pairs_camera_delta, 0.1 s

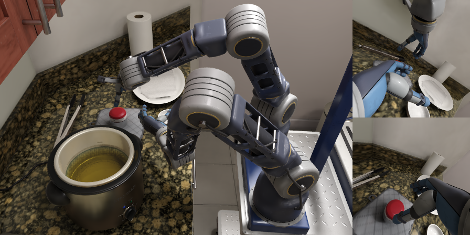R -201 -77 1075, -37 68 64, -4 -70 71, 77, tips 13 -5 104, 18 83 106, 4 84 105, -11 84 102. L -64 -25 1060, 17 -56 81, 99 11 -13, 77, tips 13 5 104, 18 -84 105, 4 -84 105, -10 -84 102. Camera 1709, 0 -75 -66

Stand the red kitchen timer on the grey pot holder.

done
